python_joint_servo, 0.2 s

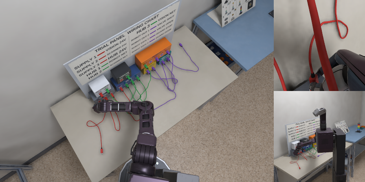R joints -1 56 -11 88 38 -53 -61, 418 -483 46, 18 -73 -66, 52 64 -57, 3, tips 14 27 104, 14 49 106, 6 37 53, -8 36 47, -18 35 43. Torso joints 801. Base. Camera 85 -105 1322, 7 -38 -92, -99 -16 -1
arm.servo_j([-0.023, 0.981, -0.199, 1.538, 0.669, -0.921, -1.059])
arm.gripper.move(0.003)
arm.move_thumb(0.014, 0.027, 0.104)
arm.move_index(0.014, 0.049, 0.106)
arm.move_middle(0.006, 0.037, 0.053)
arm.move_ring(-0.008, 0.036, 0.047)
arm.move_little(-0.018, 0.035, 0.043)
torso.move(0.801)
base.move(0.000, 0.000, 0.000)

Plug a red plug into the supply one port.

arm.servo_j([-0.015, 0.981, -0.204, 1.525, 0.676, -0.915, -1.074])
arm.gripper.move(0.000)
arm.move_thumb(0.013, 0.037, 0.101)
arm.move_index(0.015, 0.039, 0.102)
arm.move_middle(0.005, 0.037, 0.053)
